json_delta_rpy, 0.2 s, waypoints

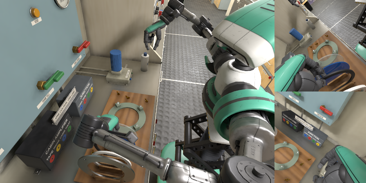R 416 -176 320, -6 23 -97, 97 25 0, 9, tips 15 30 124, 15 63 126, 7 44 75, -10 40 66, -21 39 59. L 467 308 197, 1 -1 -100, -5 100 -1, 0, tips 15 -41 124, 24 -53 125, 6 -54 125, -9 -40 58, -21 -40 53. Base. Camera 325 604 722, 14 -72 -68, -97 -23 4

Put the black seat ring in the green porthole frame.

{"right": {"position": {"x": -0.1, "y": -0.1, "z": 0.0}, "thumb": {"thumb_x": -0.1, "thumb_y": 0.0, "thumb_z": 0.0}, "index": {"index_x": -0.1, "index_y": 0.5, "index_z": 0.0}, "middle": {"middle_x": 0.0, "middle_y": -0.1, "middle_z": 0.0}, "ring": {"ring_x": 0.0, "ring_y": 0.2, "ring_z": 0.3}, "little": {"little_x": 0.5, "little_y": 0.2, "little_z": -0.8}}, "left": {"position": {"x": -0.8, "y": 0.4, "z": 46.7}, "rotation": {"roll": 0.1, "pitch": 0.0, "yaw": -0.1}, "thumb": {"thumb_x": 5.9, "thumb_y": -39.9, "thumb_z": -24.6}, "index": {"index_x": -5.9, "index_y": 20.4, "index_z": -10.7}, "middle": {"middle_x": -2.1, "middle_y": 19.7, "middle_z": -11.9}, "ring": {"ring_x": 0.0, "ring_y": -0.8, "ring_z": -1.7}, "little": {"little_x": 0.2, "little_y": -0.6, "little_z": -0.9}}, "base": {"forward": 0.0, "left": 0.1, "turn_left": 0.0}}
